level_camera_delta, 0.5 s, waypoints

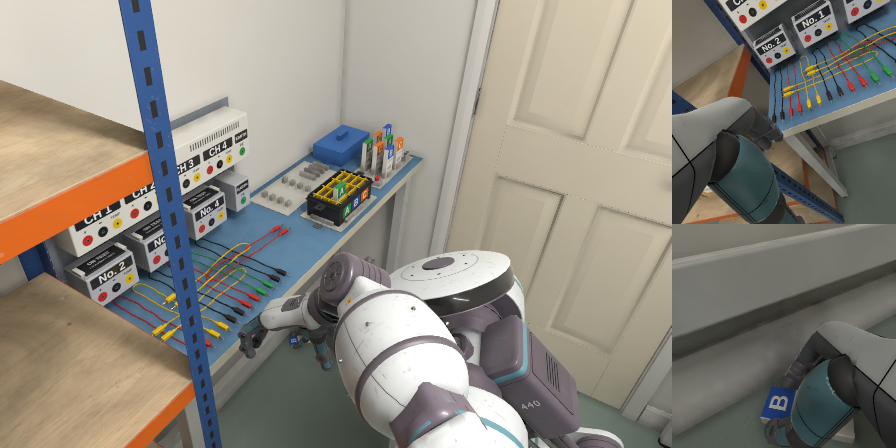R -101 1632 1443, -59 79 -14, -22 1 98, 25, tips 23 25 153, 23 86 154, 9 54 82. L -54 735 616, 0 100 0, 96 0 -28, 119, tips 21 14 152, 30 -130 154, 6 -130 154. Base. Camera 1651, 2 58 81, 100 -4 0

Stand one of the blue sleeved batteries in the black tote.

R512491503501500500485t500516497i502487497m500502496 L500500500t500500500m500500500 B500500500
